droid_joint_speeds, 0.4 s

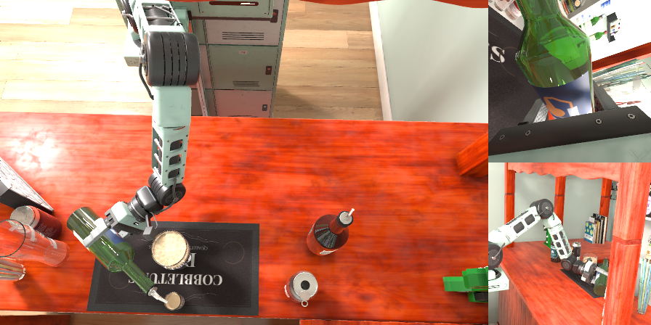R joints -24 56 -19 107 -108 53 87, 832 -207 83, 62 -75 -25, 3 -30 95, 71. Torso joints 716. Camera 982 159 1038, -37 -1 -93, -3 100 0

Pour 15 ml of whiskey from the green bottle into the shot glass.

[-0.11, 0.01, -0.11, 0.01, 0.19, 0.11, -0.66, 0.45, 0.000]
